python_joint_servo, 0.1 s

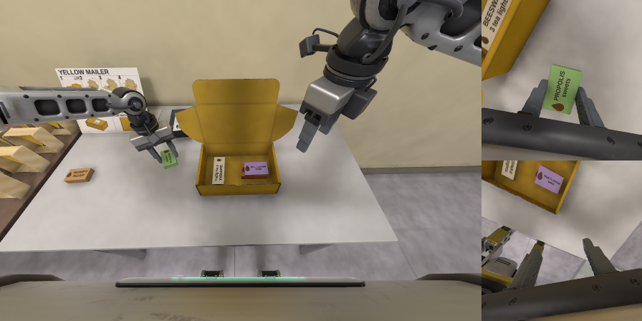R joints 92 46 -76 123 -80 102 39, 345 -150 301, 0 0 -100, 64 -77 0, 66. L joints 89 48 -115 88 -80 64 -120, 456 254 88, -8 -13 -99, -41 91 -8, 44. Torso joints 458. Base. Head 0 54. Camera 113 0 541, 58 0 -81, 0 -100 0
right.servo_j([1.606, 0.796, -1.319, 2.148, -1.394, 1.789, 0.678])
right.gripper.move(0.066)
left.servo_j([1.550, 0.840, -2.004, 1.535, -1.398, 1.110, -2.101])
left.gripper.move(0.044)
torso.move(0.458)
base.move(0.000, 0.000, 0.000)
head.move(-0.002, 0.948)

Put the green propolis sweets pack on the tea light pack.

left.servo_j([1.605, 0.836, -2.006, 1.695, -1.438, 1.167, -2.030])
left.gripper.move(0.035)
